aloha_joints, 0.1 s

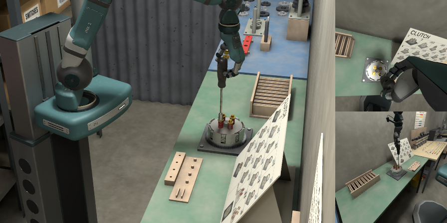R joints -33 17 91 71 49, 437 289 300, -57 16 -80, 77 -21 -60, 36, tips 15 20 124, 24 71 125, 6 73 125. Torso joints 663. Base. Camera 1182 -1097 1041, -50 71 -50, 83 56 -2
[-0.579, 0.294, 1.597, 1.244, 0.851, 0.38, 0.015, 0.020, 0.124, 0.024, 0.071, 0.125, 0.006, 0.073, 0.125, 0.663, 0.000, 0.000, 0.000]

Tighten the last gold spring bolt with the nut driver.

[-0.577, 0.241, 1.669, 1.233, 1.364, 0.23, 0.016, 0.032, 0.122, 0.024, 0.064, 0.124, 0.006, 0.067, 0.123, 0.663, 0.000, 0.000, 0.000]
